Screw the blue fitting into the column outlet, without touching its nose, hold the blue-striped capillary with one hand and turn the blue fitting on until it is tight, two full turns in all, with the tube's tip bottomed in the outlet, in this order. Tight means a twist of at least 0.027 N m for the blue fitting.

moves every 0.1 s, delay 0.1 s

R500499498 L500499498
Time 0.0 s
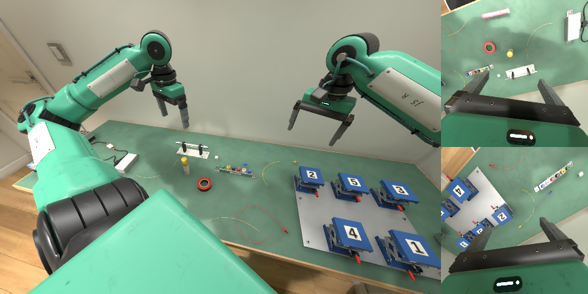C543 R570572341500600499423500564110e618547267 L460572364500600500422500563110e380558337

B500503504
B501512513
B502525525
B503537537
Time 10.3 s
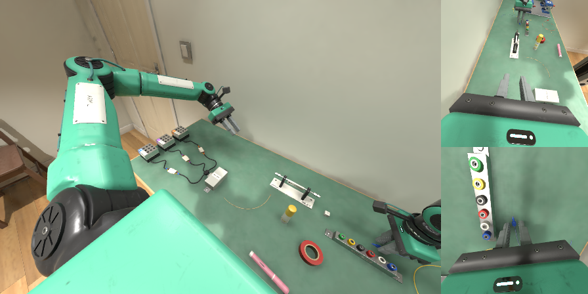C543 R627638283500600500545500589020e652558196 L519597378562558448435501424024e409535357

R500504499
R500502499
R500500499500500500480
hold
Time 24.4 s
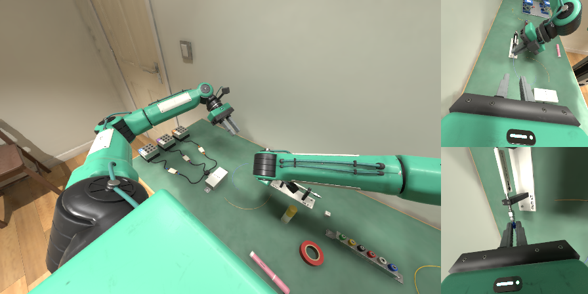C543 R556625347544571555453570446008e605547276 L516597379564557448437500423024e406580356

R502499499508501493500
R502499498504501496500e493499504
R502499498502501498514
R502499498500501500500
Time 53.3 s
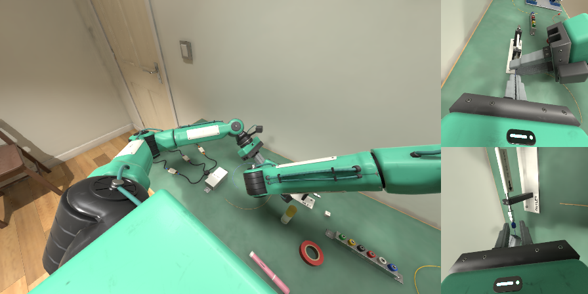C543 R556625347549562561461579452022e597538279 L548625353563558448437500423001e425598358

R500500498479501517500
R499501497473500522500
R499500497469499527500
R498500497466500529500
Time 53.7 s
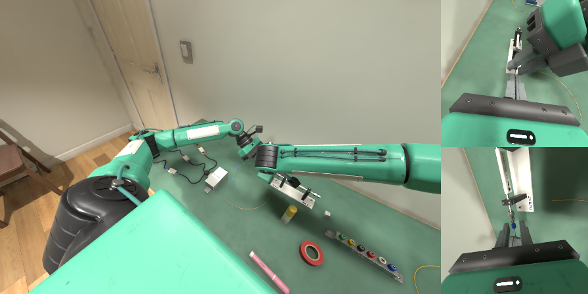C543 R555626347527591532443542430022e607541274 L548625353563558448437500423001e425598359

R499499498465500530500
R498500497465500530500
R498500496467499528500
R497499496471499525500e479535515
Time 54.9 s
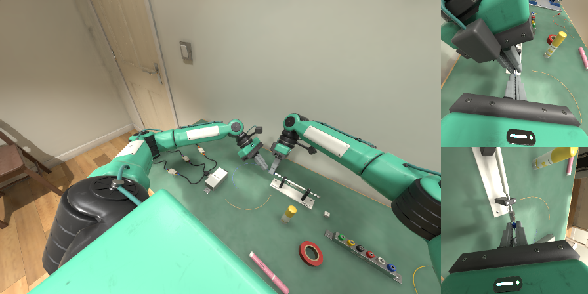C543 R554626346467586461446449433008e601566279 L548626353563558448437500423001e425598358

R500500499504500496497
R500500499508500493500
R500500499514500489500
R500500499519500485500e516476491 Le502501501
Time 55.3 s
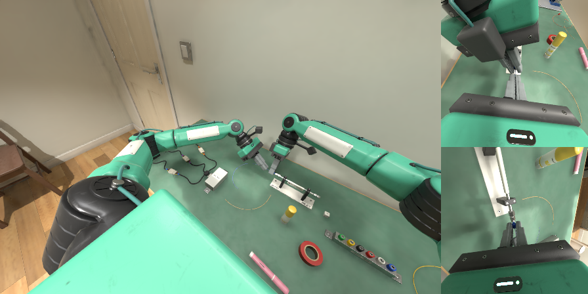C543 R555627346476593471441462428008e605562277 L548626353563558448437500423001e425598358

R501500499522500482500
R501500500524500480500
R501500500524500480500
R501499500524500480500
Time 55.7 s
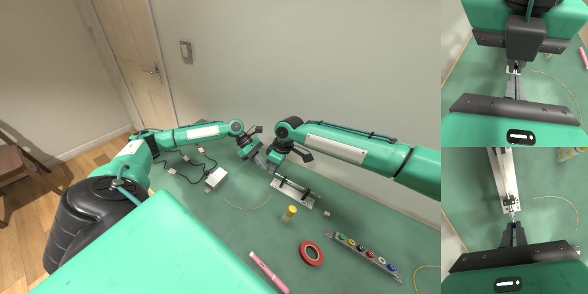C543 R555626347503600504437505423008e610549274 L548625353563558448437500423001e425597359

R501499500524500480500e493472500
R501499500524500480500
R501499500524501481500
R501499499524501481500
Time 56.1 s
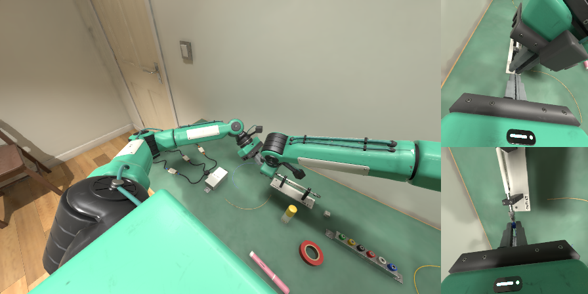C543 R556625347531587538445549433008e606538275 L548625353563558448437500423001e425597359

R501499499522500482500e474491513
R501499499519500483500
R501499499515500487500
R500499499510501492500e492511507
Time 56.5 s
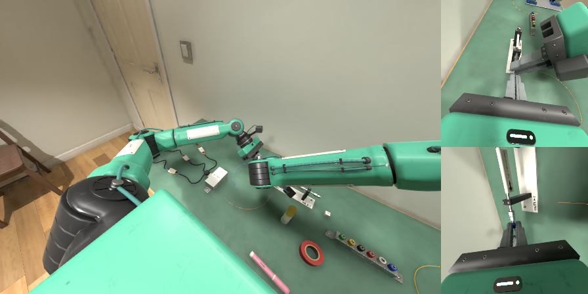C543 R556625348549563560460578451008e596536279 L548625353563558448437500423001e425597359

R500499499505501496500
R500499498502500499514
R500499498500500500500
hold
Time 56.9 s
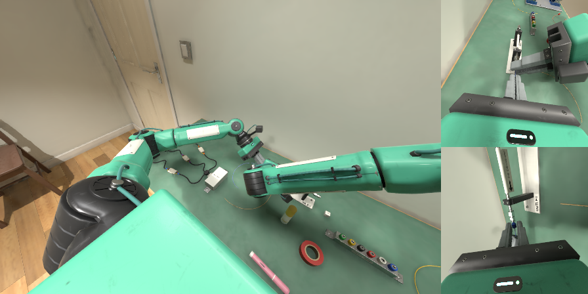C543 R556625347551558563463581455022e596538280 L548625353563558448437500423001e425597359

hold
R501499499499500501500
R501500499494500505500
R500500499488501510500
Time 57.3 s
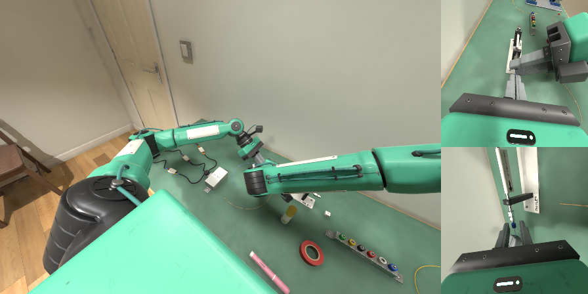C543 R556625347549562561461578452022e597538279 L548625353563558448437500423001e425597359

R500500498480501516500
R499500497473500522500
R499500497469499527500
R498500497466500529500
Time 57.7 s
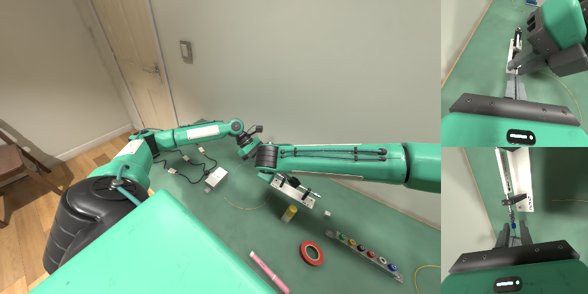C543 R555625347527591532443542430022e607541274 L548625353563558448437500423001e425597359

R498500497465500530500
R498500497465500530500
R499500497467499528500
R498499496471499525500e480535514
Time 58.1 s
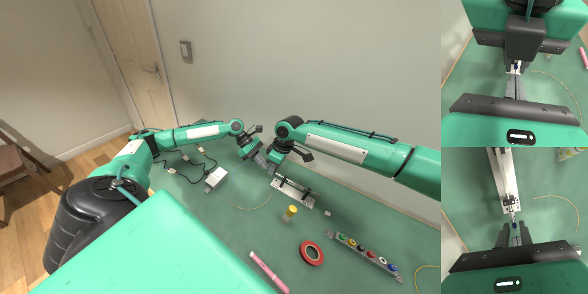C543 R555626346487598484438479425022e608557275 L548625353563558448437500423001e425597359

R497499497478499519500
R498498497485500512500
R499499497492500506500
hold
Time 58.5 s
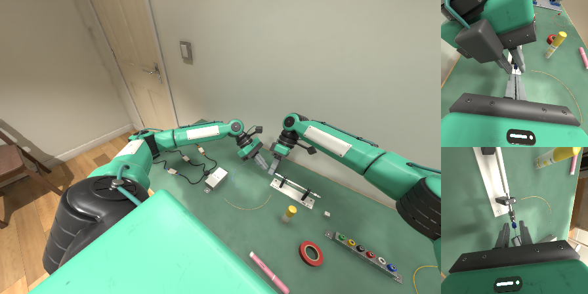C543 R554626346468586461446449433022e602565279 L548626353563558448437500423001e425597358

hold
hold
R500499499500500500485
hold
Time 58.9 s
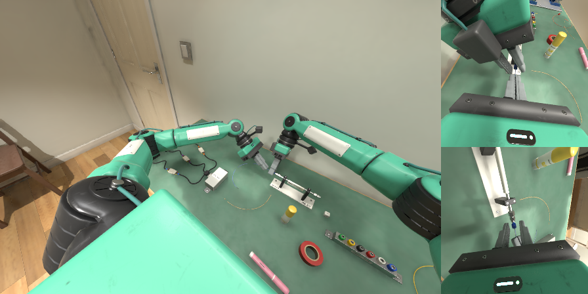C543 R554626346468586461446449433018e601566279 L548626353563558448437500423001e425597358

hold
hold
R500499498503500498500
R500500499506500495500
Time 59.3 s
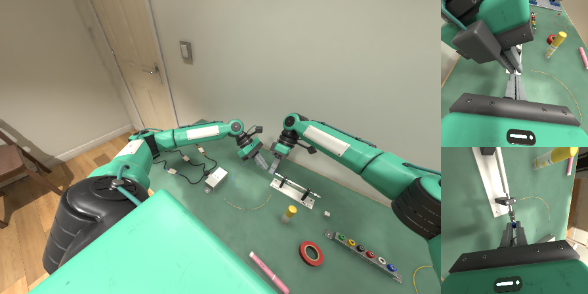C543 R554626346468587462445450433008e602565279 L548626353563558448437500423001e425597358

R501500499511500491500
R501500499517500486500e515479492
R501500499521500483500
R501500499523500481500
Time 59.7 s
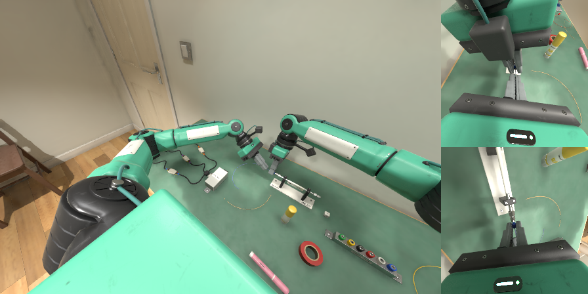C543 R555627346485597482439477424008e608557276 L548626353563558448437500423001e425598359

R501499499524500480500e507471493
R501499499524500480500
R501499499524501481500e495471499
R501499499524501480500
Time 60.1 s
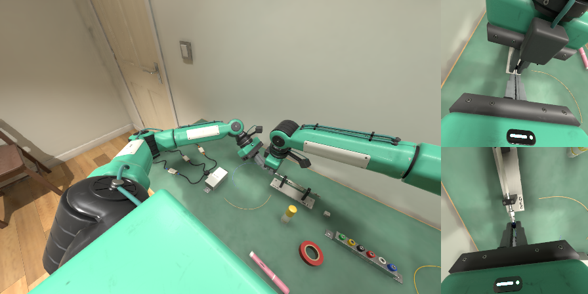C543 R555626347514597518438522425008e609544273 L548625353563558448437500423001e425597359

R501498499524500480500
R501498499524500480500
R501498499523500481500
R501498499521501482500e475494513
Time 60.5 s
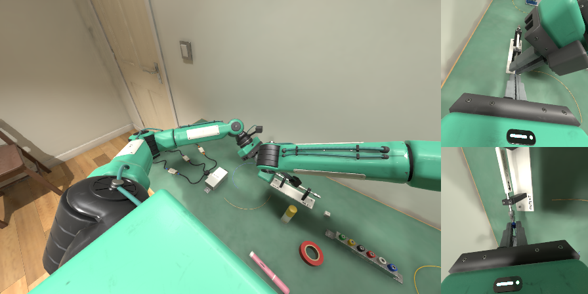C543 R556625347539578549451563440008e602536276 L548625353563558448437500423001e425597359

R501498498517501486500
R501498498512501490500
R501499498508500494500e493510506
R500499498
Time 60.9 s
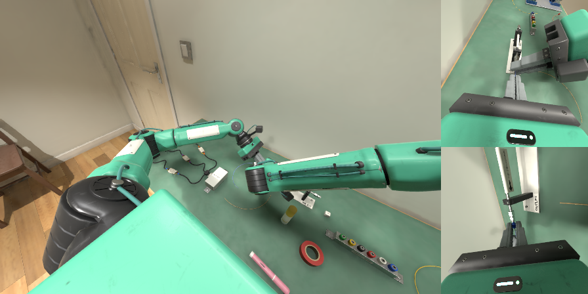C543 R556625348550559563462581454008e595537280 L548625353563558448437500423001e425597358

R500499498500501499514
hold
hold
hold
